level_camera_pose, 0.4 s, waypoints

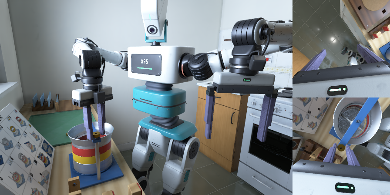R -178 280 584, 0 100 1, 64 0 77, 38. L 240 210 438, 0 100 0, -100 0 8, 128. Base. Camera 484, 0 24 97, 100 -1 0
R455570396500600501564500577038 L560553359500600500400500508128 B500500500

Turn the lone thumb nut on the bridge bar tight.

R455570396500600501483499599038
